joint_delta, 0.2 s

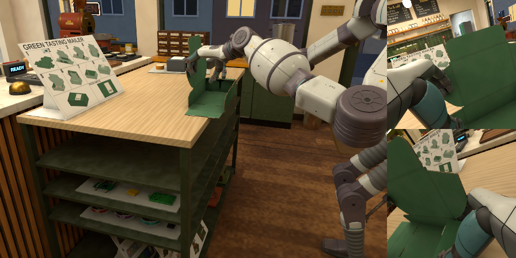R joints 67 39 -39 94 84 -54 40, 776 -71 935, -25 80 -55, 97 19 -16, 83, tips 24 6 154, 29 110 155, 6 110 154. L joints 62 53 -36 119 36 -53 51, 760 188 1000, 35 -34 -87, -92 7 -39, 62, tips 21 -17 153, 30 -99 154, 6 -99 154. Torso joints 446. Base. Camera 469 1294 1240, 26 -88 -39, -96 -29 1

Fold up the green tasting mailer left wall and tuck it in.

R488499500502490520480486t477509497i500500500m500499500 L530477481445508518477500t500500500i500501501m500500500 B500500500
